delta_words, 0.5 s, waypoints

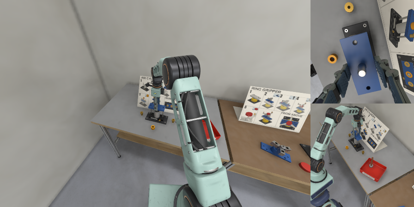R 14 562 604, 1 100 0, 29 0 96, 53. Base. Camera 717, 0 67 75, 100 0 0

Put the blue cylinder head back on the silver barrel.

R down 11 near 1 close 9 B500500500
